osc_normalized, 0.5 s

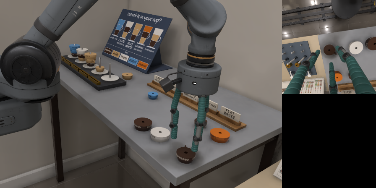R 454 -318 67, 0 0 -100, -56 83 0, 66. Base. Camera -19 -727 444, 55 74 -39, 81 -58 5

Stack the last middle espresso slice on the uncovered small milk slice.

[-0.018, 0.010, -0.210, 0.008, -0.018, -0.011, -0.03, 0.000, 0.000, 0.000]
